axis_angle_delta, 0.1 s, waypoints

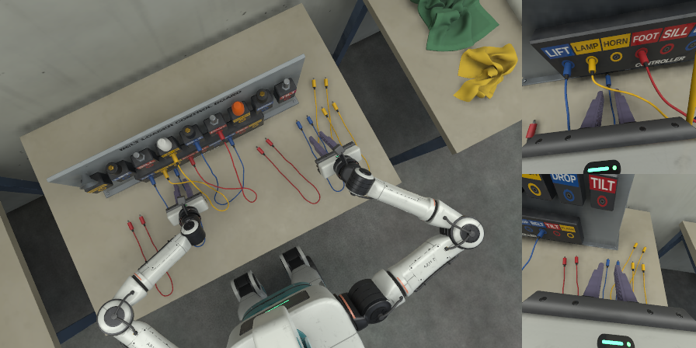R 528 -370 154, 71 0 -71, -1 -100 0, 25. L 620 118 26, 70 -1 -71, -1 -100 0, 26. Base. Camera 389 -86 1284, 10 -6 -99, -46 -89 0

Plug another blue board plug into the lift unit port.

right position: 0.0 0.0 0.1; rotation: -0.10 -0.88 -0.47 0.2
left position: 3.5 0.0 -0.2; rotation: -0.31 -0.89 0.33 0.5
base: 0.0 0.0 0.0
